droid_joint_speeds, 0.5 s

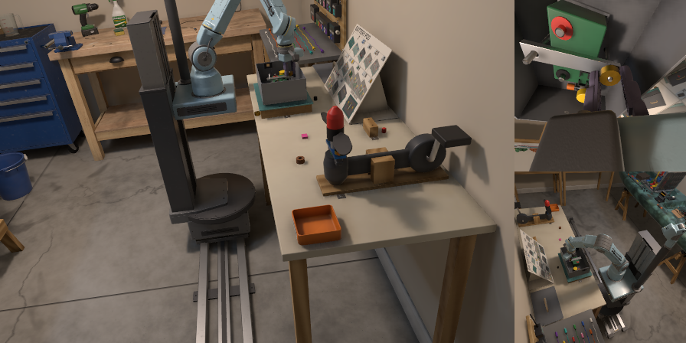R joints -13 33 -57 120 23 55 158, 420 -207 951, 0 0 -100, 87 49 0, 24. Torso joints 499. Base. Camera 226 -1924 1539, 1 85 -52, 99 -7 -11

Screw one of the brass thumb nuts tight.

[-0.08, 0.05, -0.11, 0.01, 0.07, 0.05, 0.28, 0.52, 0.000, 0.000, 0.000, 0.000]
